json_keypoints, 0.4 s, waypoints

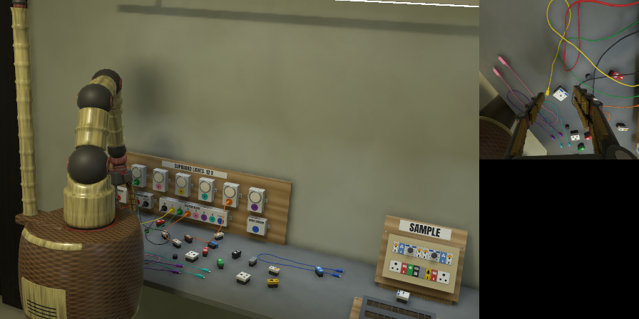R 550 213 148, -7 -23 -97, 95 -31 0, 66. Base. Camera -1093 -902 968, 91 32 -27, 35 -93 8
{"arm": {"points": [558.5, 240.9, 264.3, 509.3, 226.6, 147.6, 590.8, 200.0, 148.0]}, "base": [0.0, 0.0, 0.000]}

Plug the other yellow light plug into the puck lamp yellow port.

{"arm": {"points": [540.0, 249.3, 240.3, 489.6, 237.7, 123.9, 569.8, 207.6, 123.7]}}
